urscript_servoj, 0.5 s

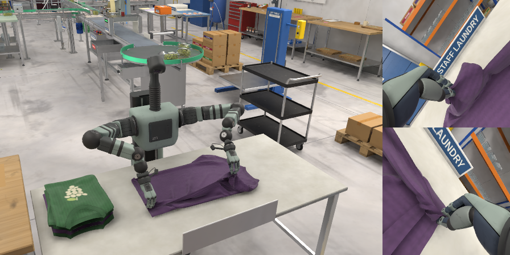R joints 114 48 57 126 57 31 -21, 471 -200 834, 0 -1 -100, 100 3 0, 0, tips 12 30 105, 17 42 105, 2 41 107, -10 39 103. L joints 111 70 74 126 53 27 -51, 507 252 921, 22 -3 -97, -96 16 -22, 0, tips 12 -31 105, 18 -44 106, 3 -43 106, -11 -38 102. Torso joints 656. Base. Camera 1772 -692 1925, -79 43 -43, 47 88 2
servoj([1.9815, 0.8371, 0.9915, 2.1971, 0.9934, 0.5473, -0.3646]) # right
rq_move(255) # right
set_thumb([0.012, 0.030, 0.105]) # right
set_index([0.017, 0.042, 0.105]) # right
set_middle([0.002, 0.041, 0.107]) # right
set_ring([-0.010, 0.039, 0.103]) # right
servoj([1.9435, 1.2211, 1.2987, 2.1999, 0.9234, 0.4710, -0.8856]) # left
rq_move(255) # left
set_thumb([0.012, -0.031, 0.105]) # left
set_index([0.018, -0.044, 0.106]) # left
set_middle([0.003, -0.043, 0.106]) # left
set_ring([-0.011, -0.038, 0.102]) # left
set_torso([0.656])
set_base([0.000, 0.000, 0.0000])

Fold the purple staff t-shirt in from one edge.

servoj([1.9808, 0.8363, 0.9915, 2.1954, 0.9930, 0.5469, -0.3654]) # right
set_thumb([0.017, 0.064, 0.087]) # right
set_index([0.016, 0.024, 0.096]) # right
set_middle([0.005, 0.029, 0.100]) # right
servoj([1.7466, 1.4933, 1.1620, 2.4437, 0.4295, 0.7387, -1.2857]) # left
set_thumb([0.017, -0.065, 0.088]) # left
set_index([0.016, -0.024, 0.096]) # left
set_middle([0.004, -0.033, 0.100]) # left
